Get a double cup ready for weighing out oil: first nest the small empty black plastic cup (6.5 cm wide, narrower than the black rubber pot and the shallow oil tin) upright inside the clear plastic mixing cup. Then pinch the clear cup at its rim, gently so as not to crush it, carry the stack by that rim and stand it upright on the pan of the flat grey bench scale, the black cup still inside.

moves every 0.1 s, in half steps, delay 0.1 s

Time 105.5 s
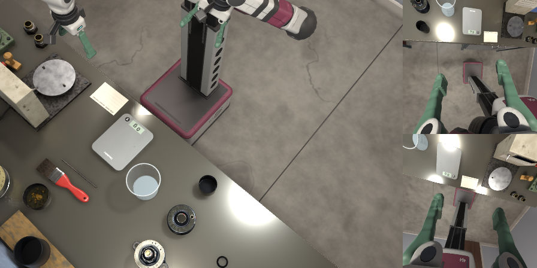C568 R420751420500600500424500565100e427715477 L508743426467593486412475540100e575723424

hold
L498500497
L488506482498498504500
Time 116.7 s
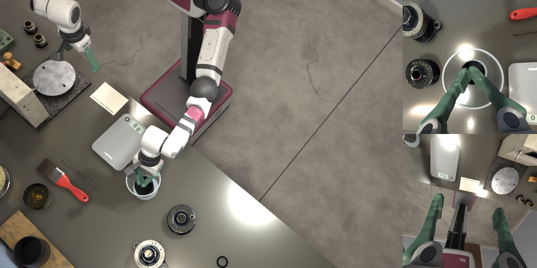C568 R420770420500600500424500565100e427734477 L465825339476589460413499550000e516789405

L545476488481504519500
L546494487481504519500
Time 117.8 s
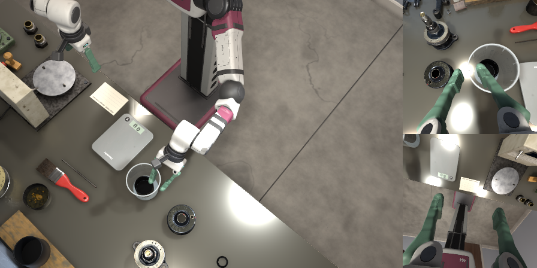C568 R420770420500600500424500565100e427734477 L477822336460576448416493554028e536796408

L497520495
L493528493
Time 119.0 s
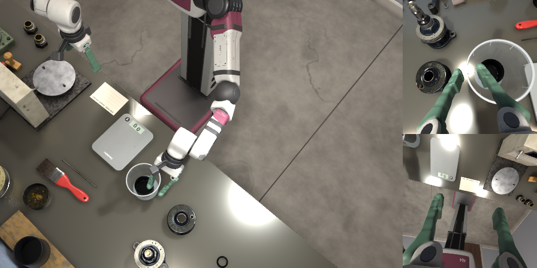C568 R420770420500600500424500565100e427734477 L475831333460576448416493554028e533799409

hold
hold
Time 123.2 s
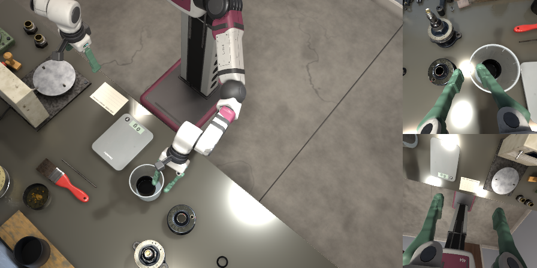C568 R420770420500600500424500565100e427734477 L480823334462577449415493552028e537795408

L495536492
L496530493
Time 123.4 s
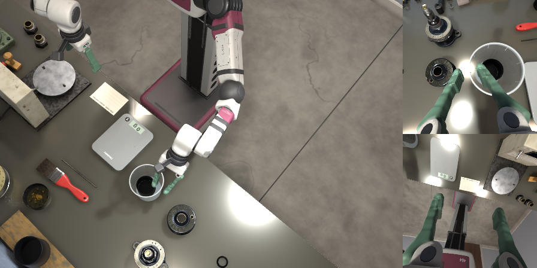C568 R420770420500600500424500565100e427734477 L479826333462577449415492551028e536796408

L498520494
L499510498
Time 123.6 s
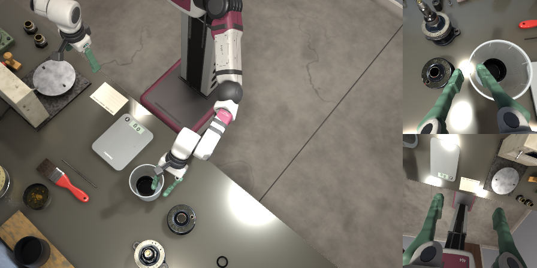C568 R420770420500600500424500565100e427734477 L479830332462577449415492552028e534797408

L500502500
hold
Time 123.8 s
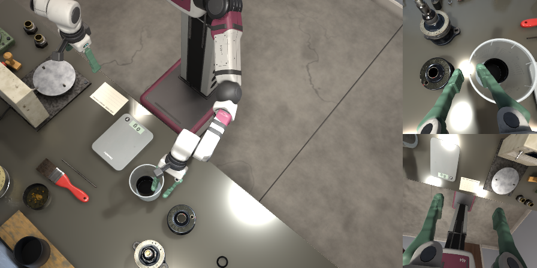C568 R420770420500600500424500565100e427734477 L479831332462577449415492552028e534798408

L500500500500500500478
hold
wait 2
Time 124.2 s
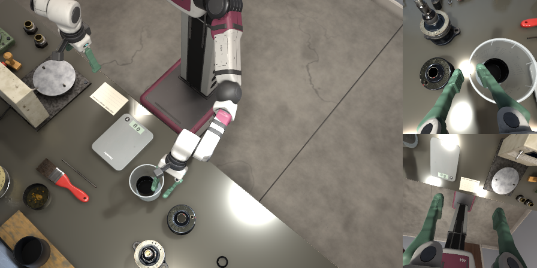C568 R420770420500600500424500565100e427734477 L479831332462577449415492552028e534798408

hold
hold
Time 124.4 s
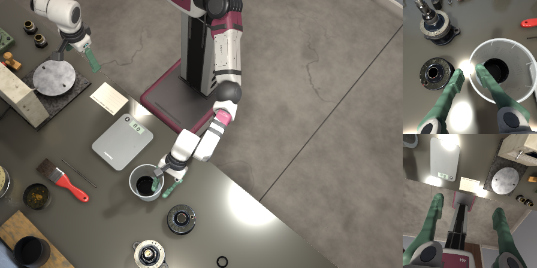C568 R420770420500600500424500565100e427734477 L479831332462577449415492552022e534798408

hold
hold
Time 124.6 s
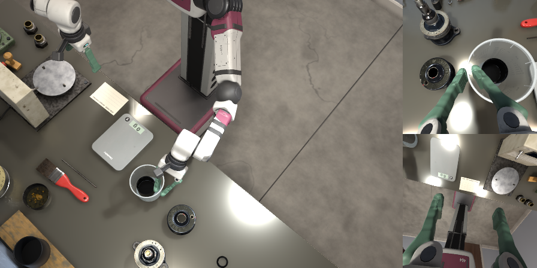C568 R420770420500600500424500565100e427734477 L479831332462577449415492552005e534798408

hold
hold
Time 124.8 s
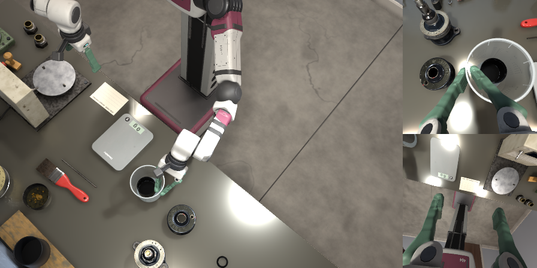C568 R420770420500600500424500565100e427734477 L479831332462577449415492552003e534798408

L500484500
L499466503499502503500
L490446511500504504500
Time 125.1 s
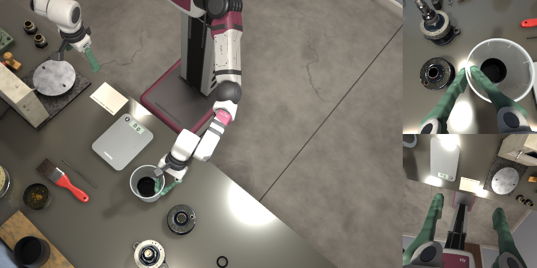C568 R420770420500600500424500565100e427734477 L479829332462577449415492552003e535796408

L480438525500508504500
L461454547499514503500
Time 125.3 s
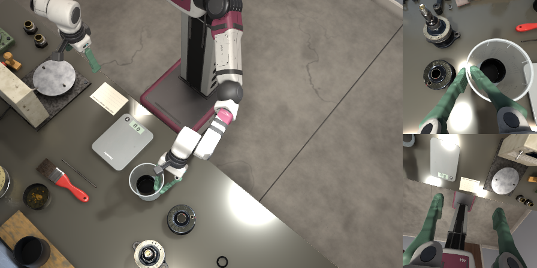C568 R420770420500600500424500565100e427734477 L477822334459576450416491553003e536794407

L443478570499520503500
L434494578501522502500
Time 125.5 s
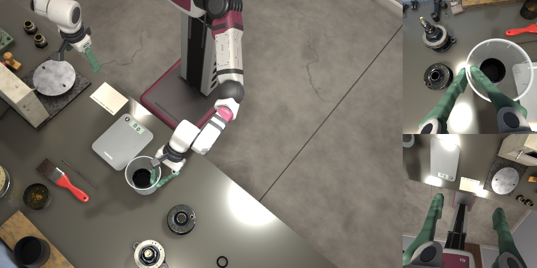C568 R420770420500600500424500565100e427734477 L472818340456576452420490559003e535796408

L432500580500520500500
L433504581500520500500
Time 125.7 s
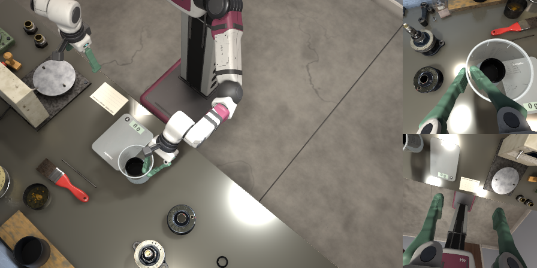C568 R420770420500600500424500565100e427734477 L465818349452575455425490565003e533800409

L435506580503520501500
L443510570503518501500
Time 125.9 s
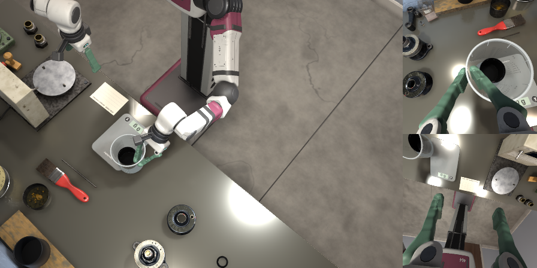C568 R420770420500600500424500565100e427734477 L457818357449575459430490570003e529803411

L453512559501514502500
L466512543500510500500
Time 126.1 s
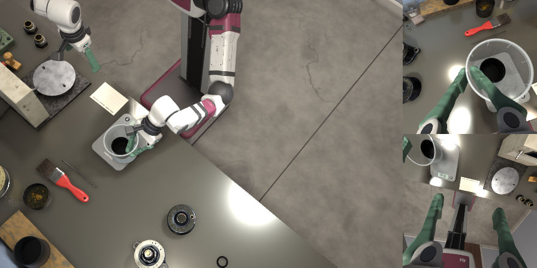C568 R420770420500600500424500565100e427734477 L451820365446575463434490575003e526806413

L479508526
L490504511
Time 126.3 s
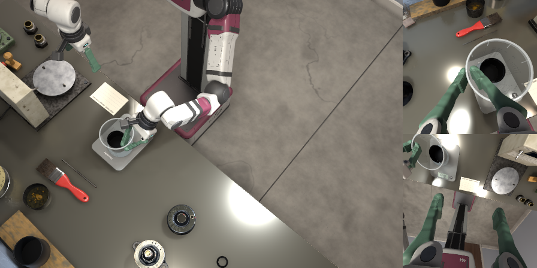C568 R420770420500600500424500565100e427734477 L448821369445575464436490576003e524808414

L498502504501502502500
hold
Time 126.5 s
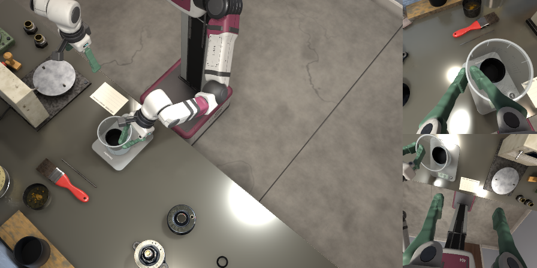C568 R420770420500600500424500565100e427734477 L447821370445575464436490577003e524808414

hold
L501510502
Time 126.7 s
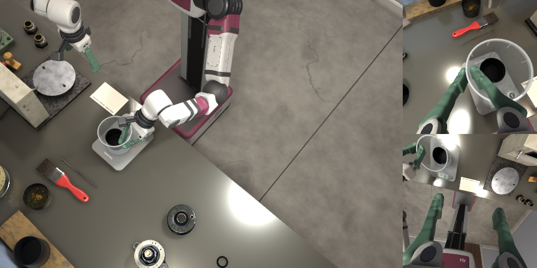C568 R420770420500600500424500565100e427734477 L447821370444575465437490577003e524808414

L499520503
L499522503
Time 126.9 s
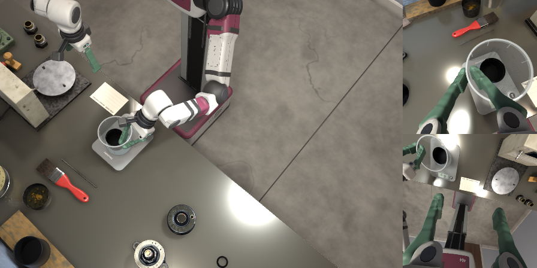C568 R420770420500600500424500565100e427734477 L447822370444575465437490577003e524809415

L499520503
L501512502
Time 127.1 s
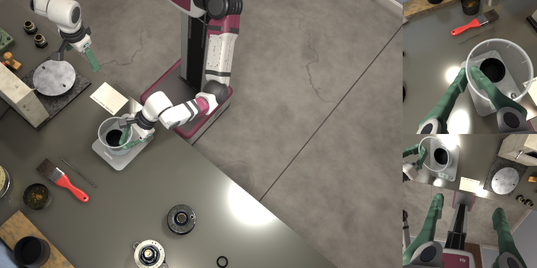C568 R420770420500600500424500565100e427734477 L447825370444575465437489577003e524811416

hold
hold
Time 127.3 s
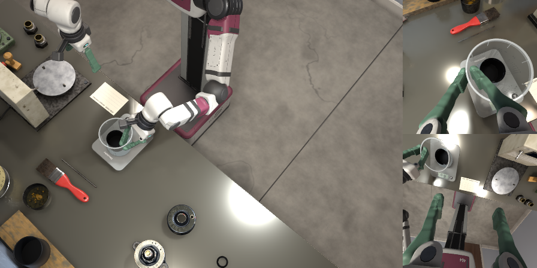C568 R420770420500600500424500565100e427734477 L447827370444575465437489577003e525811416

hold
L498500501500500500512
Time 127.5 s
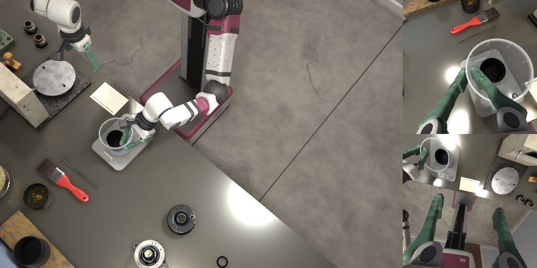C568 R420770420500600500424500565100e427734477 L447827370444575465437489577003e525811416

hold
hold
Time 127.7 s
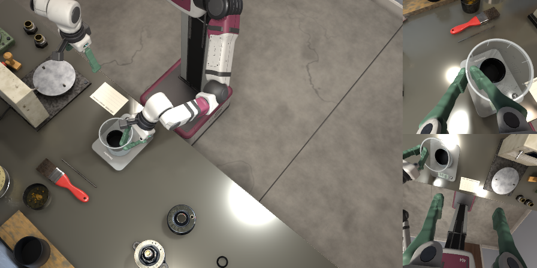C568 R420770420500600500424500565100e427734477 L447827370444575465437489577003e524811417

hold
hold
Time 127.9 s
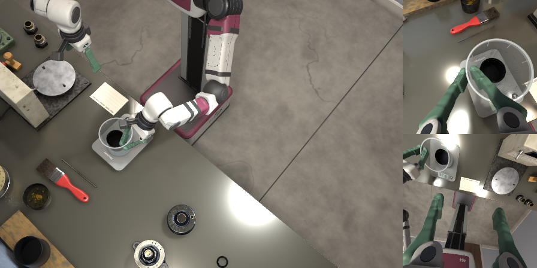C568 R420770420500600500424500565100e427734477 L447827370444575465437489577003e524811417

hold
hold
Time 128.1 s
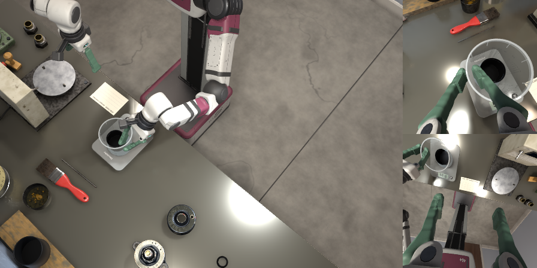C568 R420770420500600500424500565100e427734477 L447827370444575465437489577018e524811417

hold
L503490501500500500510
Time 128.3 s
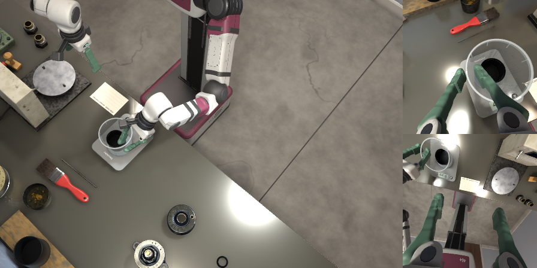C568 R420770420500600500424500565100e427734477 L447827370444575465437489577018e524811417

L507476503
L512456507
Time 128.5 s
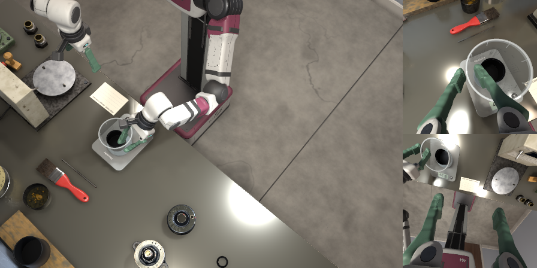C568 R420770420500600500424500565100e427734477 L447825370444575465437489577026e525810416

L519434511
L533424522500500500540
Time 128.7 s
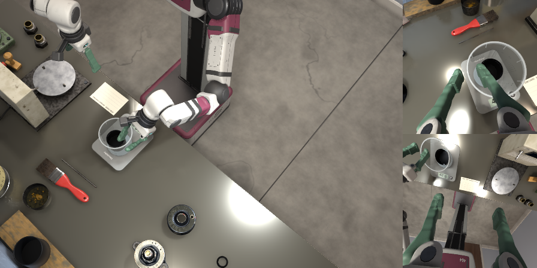C568 R420770420500600500424500565100e427734477 L449819371444575465437489577028e526807413

L551424534502500499540
L558432539502500499538
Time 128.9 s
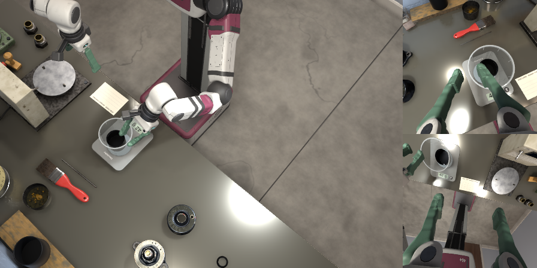C568 R420770420500600500424500565100e427734477 L453811374444575465437489577036e531802411

L557444537
L547458529
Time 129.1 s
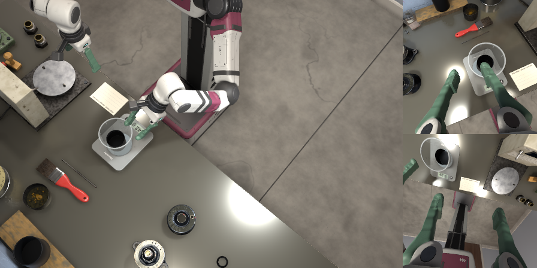C568 R420770420500600500424500565100e427734477 L460803379445575465437489577053e538797409

L532470520
L516484511
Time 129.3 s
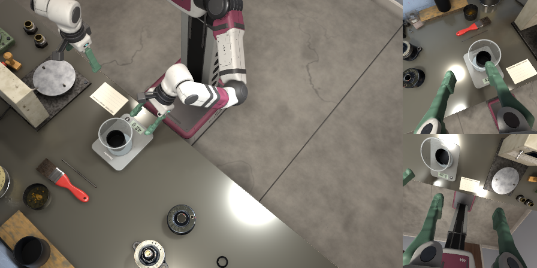C568 R420770420500600500424500565100e427734477 L465799382444575465437490577070e542794408

hold
L500500500
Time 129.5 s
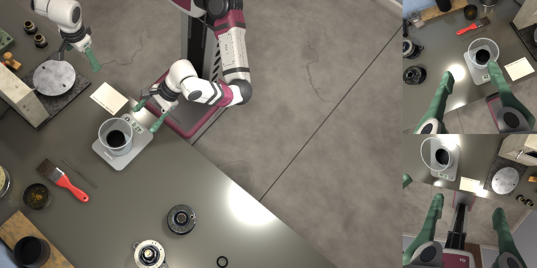C568 R420770420500600500424500565100e427734477 L466798382445575465437489577070e542793408

hold
hold
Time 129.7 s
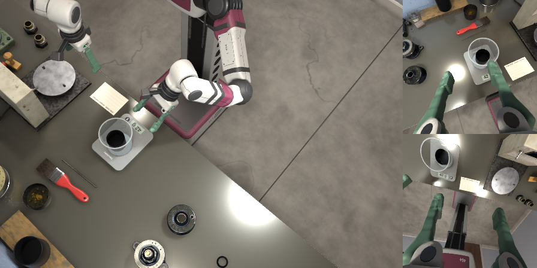C568 R420770420500600500424500565100e427734477 L466798382445576465437489577070e543793408

hold
hold
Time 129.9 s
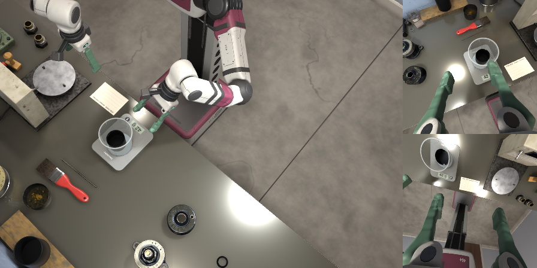C568 R420770420500600500424500565100e427734477 L466798382445576465437489577070e543793408

hold
hold
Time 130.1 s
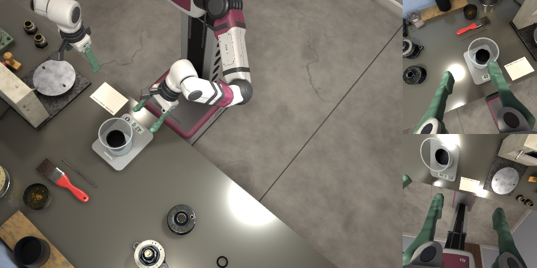C568 R420770420500600500424500565100e427734477 L466798382445576465437489577070e543793408

hold
hold
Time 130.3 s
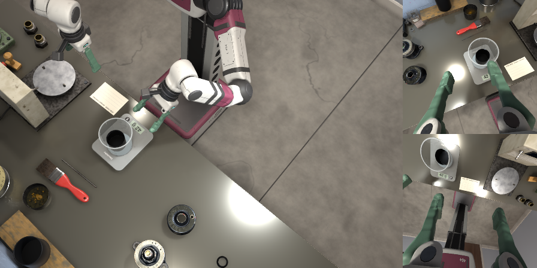C568 R420770420500600500424500565100e427734477 L466798382445576465437489577070e543793408

hold
hold
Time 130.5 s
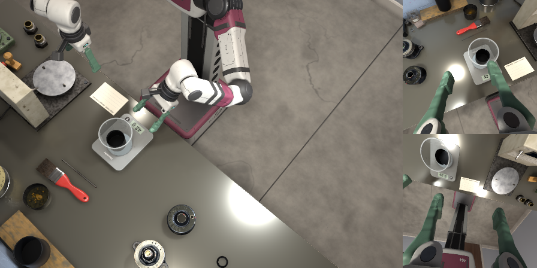C568 R420770420500600500424500565100e427734477 L466798382445576465437489577070e543793408

done
